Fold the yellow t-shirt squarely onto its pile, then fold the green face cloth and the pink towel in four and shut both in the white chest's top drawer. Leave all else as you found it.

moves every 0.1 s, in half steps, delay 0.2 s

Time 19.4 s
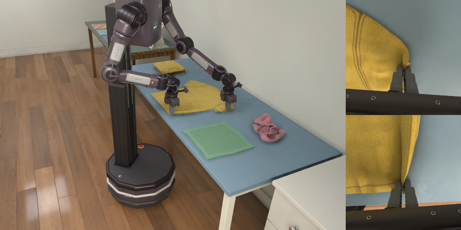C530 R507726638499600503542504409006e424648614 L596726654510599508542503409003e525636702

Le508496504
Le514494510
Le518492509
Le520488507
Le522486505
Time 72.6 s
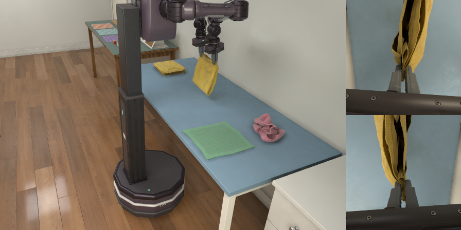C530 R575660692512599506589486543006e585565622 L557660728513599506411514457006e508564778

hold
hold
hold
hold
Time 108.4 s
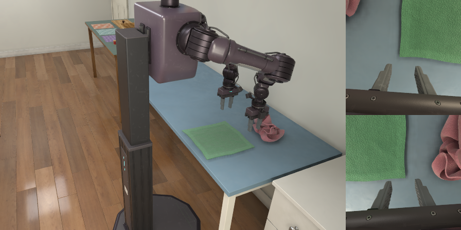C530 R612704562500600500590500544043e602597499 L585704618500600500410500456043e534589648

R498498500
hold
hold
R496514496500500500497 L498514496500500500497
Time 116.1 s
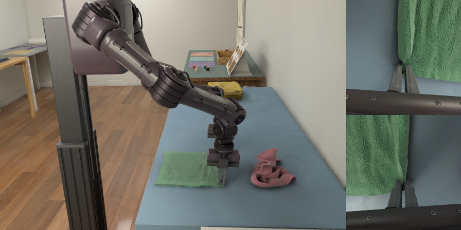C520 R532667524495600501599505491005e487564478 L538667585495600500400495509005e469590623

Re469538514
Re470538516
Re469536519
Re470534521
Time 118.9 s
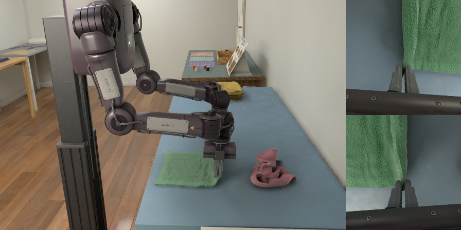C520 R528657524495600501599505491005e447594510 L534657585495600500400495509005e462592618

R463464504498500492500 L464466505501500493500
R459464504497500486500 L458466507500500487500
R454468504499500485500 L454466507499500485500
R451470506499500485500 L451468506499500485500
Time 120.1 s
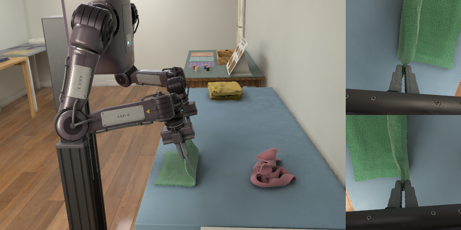C520 R498644528525597497596475492005e419584473 L505644589525597498404525508005e439586656

R464518505501498488500e570436415 L466518505498500488500e568434577
R467518502499500489500e574448442 L469518505498498488500e570442551
R469520501499502489500e570464465 L471520504499500489500
R469522501501500488500e562480485 L472522506499500489500
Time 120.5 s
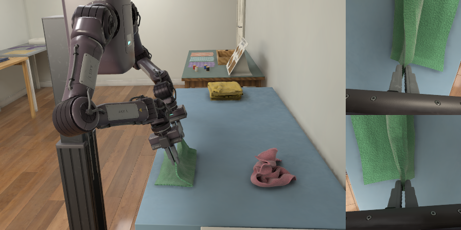C520 R491648529533594497594466492005e434570453 L497648589534594497406534508005e454572674

R469524501500500487500e556496502 L470526507498500488500e563480496
R469526501500500487500e552508517 L468528508498500488500e549498481
R470528500498500488500 L469528505500500487500e538512469
R475528500498502488500 L475528504500498487500e532520462
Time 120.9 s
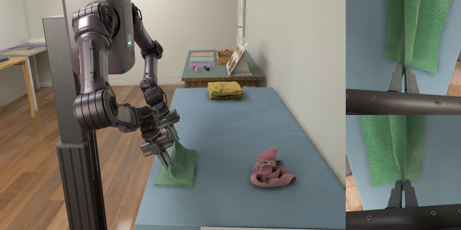C520 R484654529543590497590457492005e447568453 L490654590543590496410543508005e468567674

R480526501498502488500 L481526503500498487500
R485522501498500488500 L486524503500500487500
R489520501498500488500 L490520503499500489500
R491518500499500489500 L492516502500500491500e490522481
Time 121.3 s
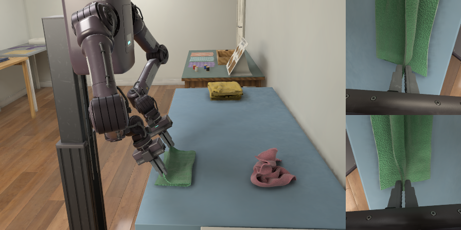C520 R481659529551586496586449493005e451574459 L487659591551586495415551508005e473572665

R494514501500500491500 L494514501500500491500e483522484
R496510500498500492500 L496510500500498491500e486516487
Le492508493
hold
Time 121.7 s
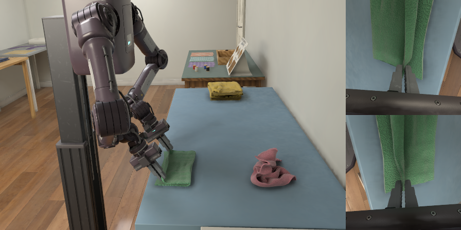C520 R480662530557582495582443493005e450577463 L486662591557582495418557507005e471576662

hold
hold
hold
hold
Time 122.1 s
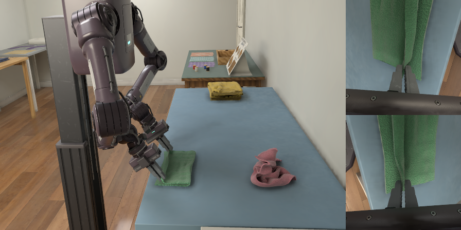C520 R480662530557582495582443494005e450577463 L486663591557582495418557507005e470576661

R497500499
L499500498
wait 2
R499500498502500499505 L498498501500500500506
R497498499 L498496501
R498494501500500500516 L498494501500500500516
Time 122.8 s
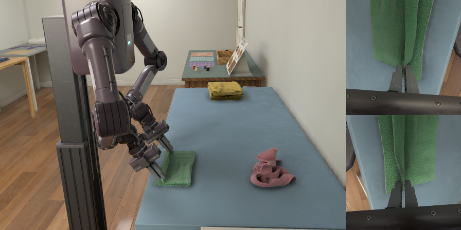C520 R480663529557582495582443493005e450577463 L486663591557582495418557507005e471576661

R498492501 L496494502
R498492501500500500527 L496494500500500500511
R496494500 L495494498
R496496500500500500503 L495494498e491502505
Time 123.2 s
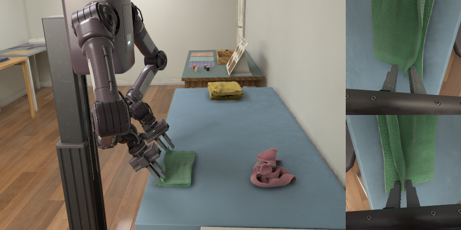C520 R479661529557582495582443493031e450577463 L486661591557582495418557507032e471576662

R491496500 L491496500501500502500
R487496500500500504500 L488496502500500504503
R480498501501500506500 L480496501500500504500
R476498502501500506503 L476498502501500506500
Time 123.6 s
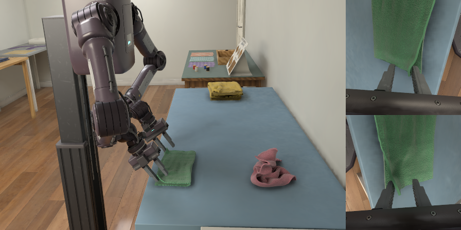C520 R478661529556583495582444493034e450577462 L485661591556583495418556507035e469576662

R470498503501500506500 L470498500499500507500
R470496503499500507500 L470498503501500506504
R471496504499500507500 L471498504501500506500
R472498503501500506503 L473496501501500506500e486502508
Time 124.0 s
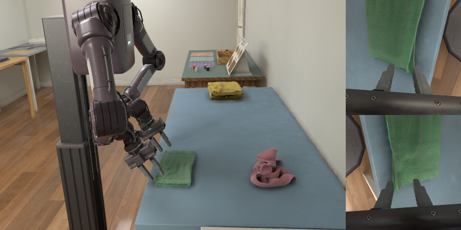C520 R473660530552585496585448493037e448577462 L479660591552585495415552507039e468577663

R479498502500500504500 L479496502501500506500e486500508
R485496501501502506500 L486496503501500506500e496496509
R491490505506512508500 L492492506499500507500
R499484507509522509500 L499484512500500509500
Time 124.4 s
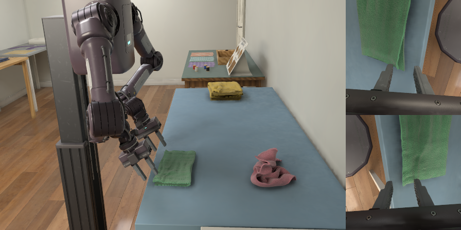C520 R468660530548588496588452493040e447577461 L474660592547588496412548508039e466576664

R500478513512526510500 L505476522501500511500
R500472518512526510500 L507470530499500512500
R503470523512526510500 L508466536499500512500
R505472527512526510500 L509466538501500511500
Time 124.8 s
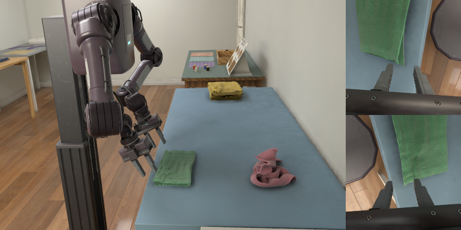C520 R468656532541591496588460475040e446576461 L475656596541591496409541508039e464569674

R507478526512526510500 L511470537501500511500
R507486526512526510500 L511474537499500512503
R507492526509526509500 L511478537498500508500
R508496528506528508500 L513480536497498506500
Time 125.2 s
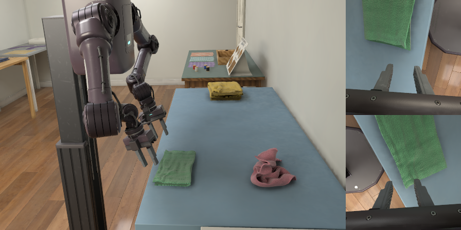C520 R469651538533595497584470454040e443578462 L478649604533594497406533508039e458555686

R509500529506528506500 L518482534496498505500
R510500531506528506500 L522484533496498505500
R511500533506530506500 L526486531494496506500
R514500535506530506500 L530484531494496506500
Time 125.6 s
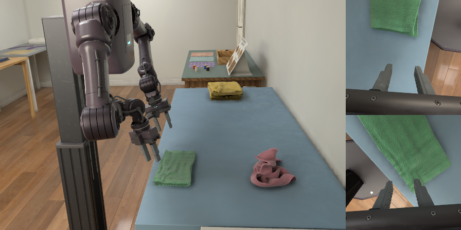C520 R472650546525597495572478434040e443583469 L483644613528596494404529505042e455543691

R515500537506528506500 L535484531496496505500
R514500538504528507500 L539484531496496505503
R515500540506528506500 L545484528496496505500
R516500543506528506500 L549486528496496505504
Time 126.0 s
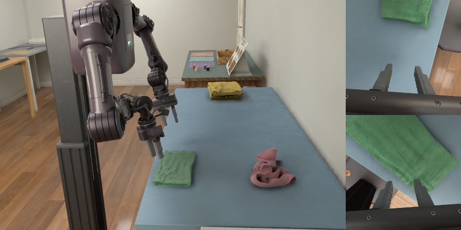C520 R475651553520598494558483420040e445588480 L490641620526596492403526501042e455536693

R516502543506530506500 L552486529496498505500
R517502545506530506500 L554488528496498505505
R517502548506528508500 L558488528496496505500
R520502550506528506500 L563488528496496505500
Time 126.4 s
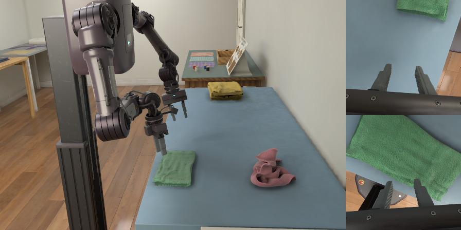C520 R479651563513599494539489408040e445592492 L501638626522597489402522498047e456533694

R521504552506528506500 L564490527495496503500
R524504553506528506500 L567492528495496503500
R523504556506528506500 L570492528496496505503
R521504552506526506500 L568492525496498505500
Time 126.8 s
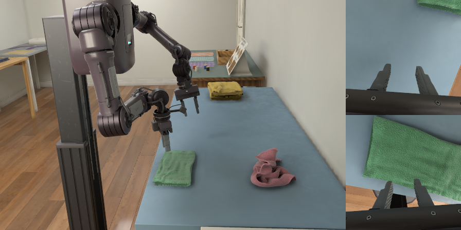C520 R485652576506600496515495401040e444594507 L518636634519597485402518494047e459534693

R512502530504516503500e488498536 L542494516496498502500
R504500507502506499500e492502498
R498498496e492502486
Re494502489
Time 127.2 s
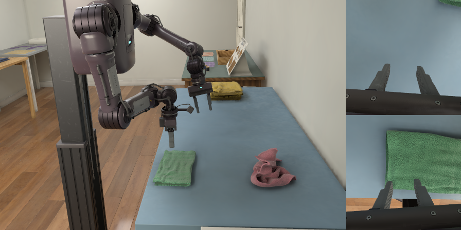C520 R488653584503600498503498400040e442594515 L528635638517597482402516492050e462537691

R506500515501508502500 L520498508500500500500
R518506542505520504500e497496549 L555500523497498504500
R519506544505518504500e496494548 L554500521
R509502520 L524500507498498501500
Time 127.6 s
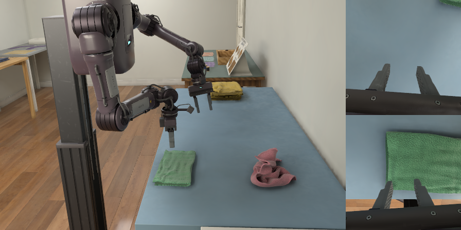C520 R490654588501600499495499400040e441594519 L533635640516597482402515491050e465539690

R498498501502502499500 L501496497
hold
R495498496
hold
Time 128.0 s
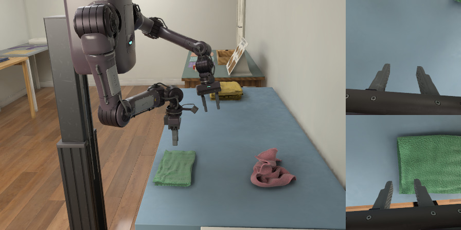C520 R491654591500600500491500400040e441594521 L537635641516597481402514490050e466540689

hold
R503498501 L502500499
R502498499
hold
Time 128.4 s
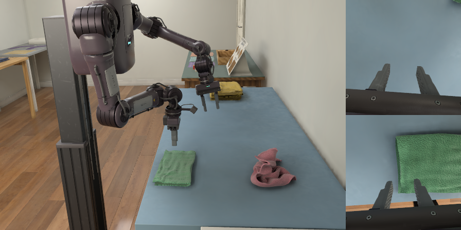C520 R492654591500600500491500400040e441594522 L537635641516597481402514490050e466540689

hold
L497498499
R499502498
R500514496496500497500
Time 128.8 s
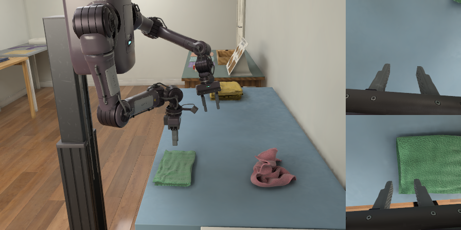C520 R492654591500600500491500400040e441594522 L537635641516597481402514490050e466540689

R500522496495500496500
R499514498496500497500e504500498
Re504500491
R498500496
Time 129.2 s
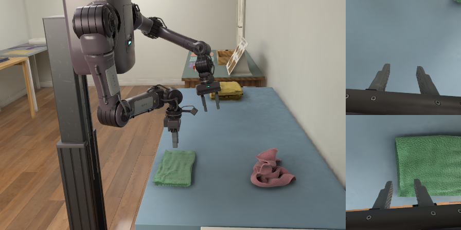C520 R492657591502600498491498400040e441594522 L537635641516597481402514490050e466540689

R500508496498500496500
R499518498495500496500
R499522498494500494500
R499520498494500494500
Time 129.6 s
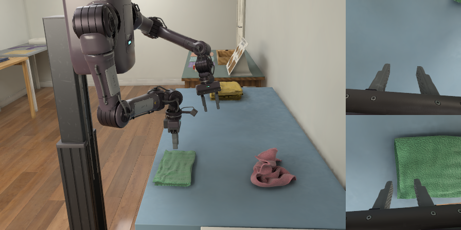C520 R492660590503600495491496400040e442593521 L537635641516597481402514490050e466540689

R498518496
R498516496e501500502
R497516499
R499514498
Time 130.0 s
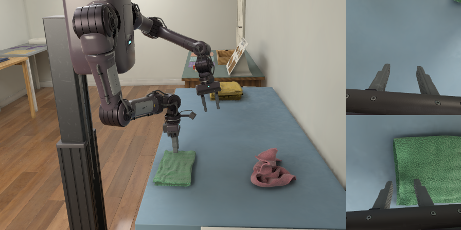C520 R492664590506600493491493401040e442593522 L537635641516597481402514490050e466540689

R497510499
R497506499
hold
R498504496500500500495
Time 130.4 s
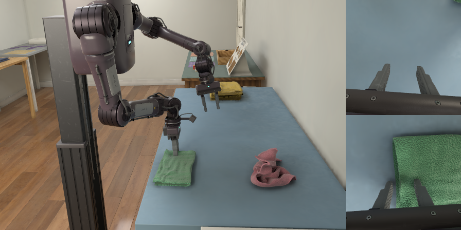C520 R492666590506600493491493401040e442593522 L537635641516597481402514490050e466540689

R497504495
R497504490500500500489
R498504488
R498504488502500499486
R497504490502500499500
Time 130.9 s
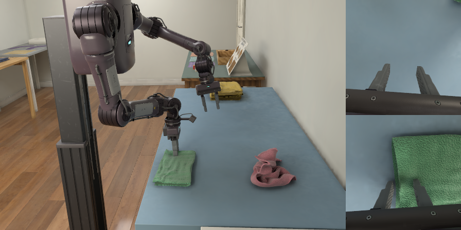C520 R492666589506600492491493401025e442593521 L537635641516597481402514490050e466540689

R497506490500500500490
R497506490
R497506490500500500495
R496506488
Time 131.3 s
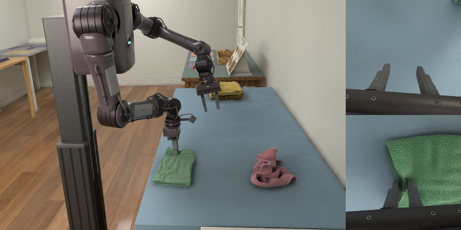C520 R492666588506600492491493401012e441594520 L537635641516597481402514490050e466540689

R496506488500500500495
R496506488
R496506488
R496506488
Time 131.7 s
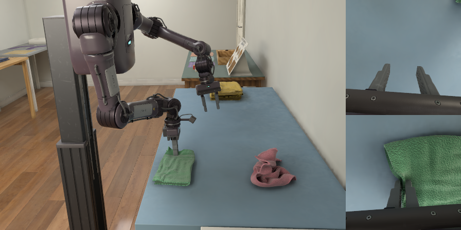C520 R492666587506600493491493401007e441594519 L537635641516597481402514490050e466540689

hold
hold
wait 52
Re502500492
Re507502483
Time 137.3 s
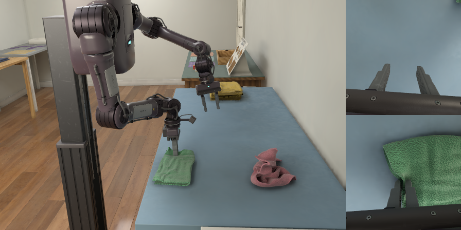C520 R492666587506600493491493401007e440594519 L537635641516597481402514490050e466540689

Re508502482
Re509500484
hold
Re511500487
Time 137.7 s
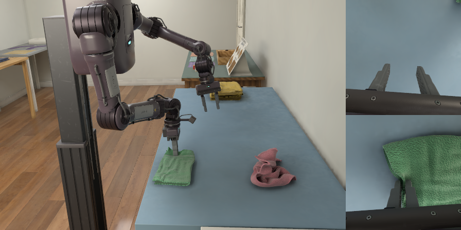C520 R492666586506600493491493401007e443594515 L537635641516597481402514490050e466540689

hold
Re514498492
hold
Re519498497
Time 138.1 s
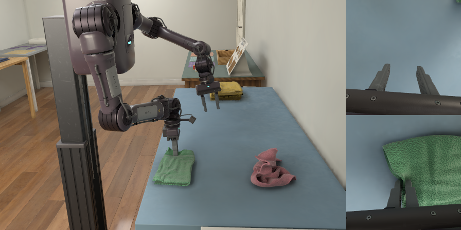C520 R492666586506600493491493401007e445594512 L537635641516597481402514490050e466540689

Re524496498
Re523496501
Re524494503
Re527494504
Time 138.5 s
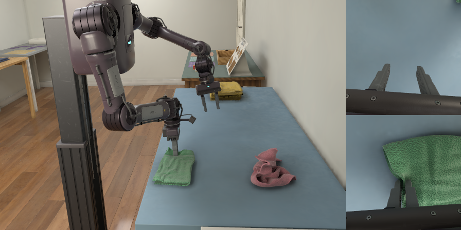C520 R492666586507600493491493401007e449593512 L537635641516597481402514490050e466540689

R497502495
R497494495
R497488495
R497482495
